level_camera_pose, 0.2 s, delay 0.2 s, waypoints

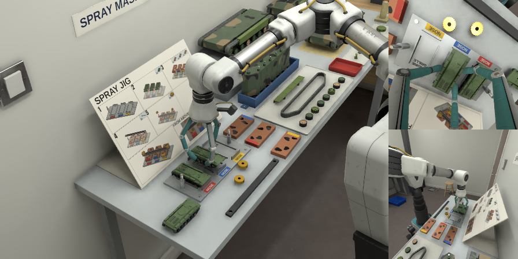R -18 902 1030, -3 100 -5, -59 -6 -80, 49, tips 0 -35 199, 22 18 198, -22 18 198. Base. Camera 1745, -3 61 79, 100 5 0
R495726507497600495441494420049t500500500i500500500m500500500 B500500500

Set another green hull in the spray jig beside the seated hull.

R496728508494599491441489420034t500510499i497493499m503493499
